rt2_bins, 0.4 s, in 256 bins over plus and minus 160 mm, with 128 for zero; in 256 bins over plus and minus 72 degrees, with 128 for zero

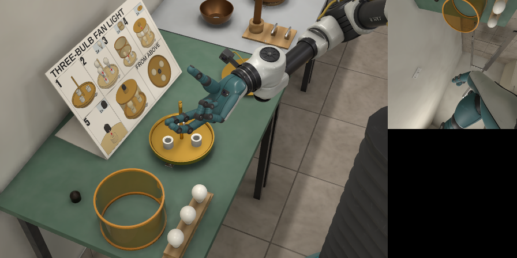R 465 -309 412, 82 9 56, 52 29 -80, 96, tips 15 -12 123, 23 106 124, 6 106 125, -10 40 66, -21 39 60. Base. Camera 731 347 1115, -27 -61 -75, -91 41 -1

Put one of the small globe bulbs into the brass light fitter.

0 111 103 72 170 143 109 0 128 128 128 128 128 128 128 128 128 128 128 128 128 128 128 128 128 128
